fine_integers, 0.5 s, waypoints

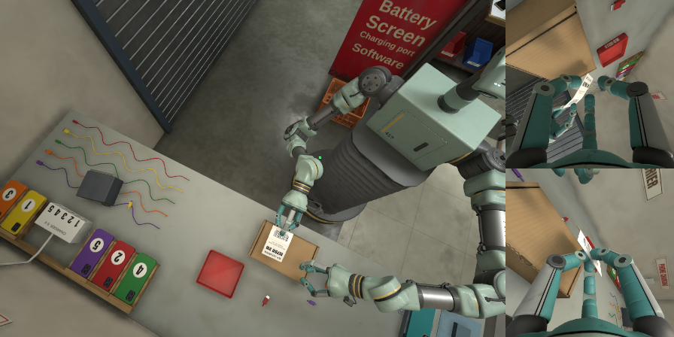R 627 -71 1023, 89 37 -26, 45 -75 48, 0, tips 0 -7 146, 7 5 146, -6 3 146. L 668 71 1039, 42 -59 -70, 86 49 10, 29, tips 0 23 147, 20 -11 147, -19 -11 147. Base. Camera 755 -128 1857, -24 -21 -95, -72 69 3
62673,-7100,102277,21815,10683,18663,0,0,-655,14616,732,464,14633,-630,319,14577,66831,7102,103889,12346,20301,-3977,2903,0,2252,14674,1986,-1134,14661,-1912,-1121,14657,0,0,0

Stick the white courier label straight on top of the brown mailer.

61608,-2477,100016,21873,10144,18461,0,0,147,14151,-258,-121,14046,188,-155,14088,70486,1986,100626,12313,20416,-3940,2963,0,2286,14691,2021,-1143,14672,-1942,-1139,14669,-2,-8,0
